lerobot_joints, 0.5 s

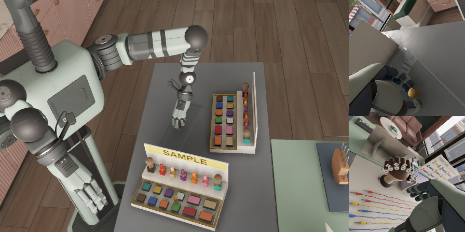R joints 155 39 62 113 73 -16 -19, 462 -187 449, 0 0 -100, 100 0 0, 81, tips 13 -10 103, 18 89 104, 3 90 105, -11 90 102. L joints 102 37 -43 116 -67 -10 -125, 226 353 34, 0 0 -100, -31 95 0, 24, tips 13 -21 104, 20 -58 105, 5 -58 105, -8 -34 55. Torso joints 815. Base. Camera 938 -328 1120, -51 47 -72, 75 65 -10
{"right_j1.pos": 155.4, "right_j2.pos": 39.3, "right_j3.pos": 62.4, "right_j4.pos": 113.2, "right_j5.pos": 73.4, "right_j6.pos": -16.4, "right_j7.pos": -18.9, "right_grip.pos": 100, "right_thumb_x.pos": 12.5, "right_thumb_y.pos": -10.3, "right_thumb_z.pos": 103.3, "right_index_x.pos": 17.8, "right_index_y.pos": 89.0, "right_index_z.pos": 104.3, "right_middle_x.pos": 3.3, "right_middle_y.pos": 89.6, "right_middle_z.pos": 105.3, "right_ring_x.pos": -10.6, "right_ring_y.pos": 89.9, "right_ring_z.pos": 102.2, "left_j1.pos": 101.8, "left_j2.pos": 36.9, "left_j3.pos": -43.3, "left_j4.pos": 115.9, "left_j5.pos": -66.7, "left_j6.pos": -10.0, "left_j7.pos": -125.5, "left_grip.pos": 30, "left_thumb_x.pos": 12.8, "left_thumb_y.pos": -21.2, "left_thumb_z.pos": 104.5, "left_index_x.pos": 20.0, "left_index_y.pos": -57.7, "left_index_z.pos": 105.3, "left_middle_x.pos": 5.2, "left_middle_y.pos": -58.1, "left_middle_z.pos": 105.0, "left_ring_x.pos": -8.0, "left_ring_y.pos": -33.8, "left_ring_z.pos": 55.2, "t1.pos": 815.3, "forward.pos": 0.0, "left.pos": 0.0, "turn_left.pos": 0.0}

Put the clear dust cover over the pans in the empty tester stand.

{"right_j1.pos": 155.4, "right_j2.pos": 39.3, "right_j3.pos": 62.4, "right_j4.pos": 113.2, "right_j5.pos": 73.4, "right_j6.pos": -16.4, "right_j7.pos": -18.9, "right_grip.pos": 100, "right_thumb_x.pos": 12.5, "right_thumb_y.pos": -10.3, "right_thumb_z.pos": 103.3, "right_index_x.pos": 17.8, "right_index_y.pos": 89.0, "right_index_z.pos": 104.3, "right_middle_x.pos": 3.3, "right_middle_y.pos": 89.6, "right_middle_z.pos": 105.3, "right_ring_x.pos": -10.6, "right_ring_y.pos": 89.9, "right_ring_z.pos": 102.2, "left_j1.pos": 101.4, "left_j2.pos": 37.1, "left_j3.pos": -42.9, "left_j4.pos": 115.6, "left_j5.pos": -66.5, "left_j6.pos": -9.8, "left_j7.pos": -125.5, "left_grip.pos": 24, "left_thumb_x.pos": 12.5, "left_thumb_y.pos": -24.7, "left_thumb_z.pos": 104.6, "left_index_x.pos": 19.8, "left_index_y.pos": -54.0, "left_index_z.pos": 105.1, "left_middle_x.pos": 5.2, "left_middle_y.pos": -54.1, "left_middle_z.pos": 104.8, "left_ring_x.pos": -8.0, "left_ring_y.pos": -33.8, "left_ring_z.pos": 56.0, "t1.pos": 815.3, "forward.pos": 0.0, "left.pos": 0.1, "turn_left.pos": 0.0}
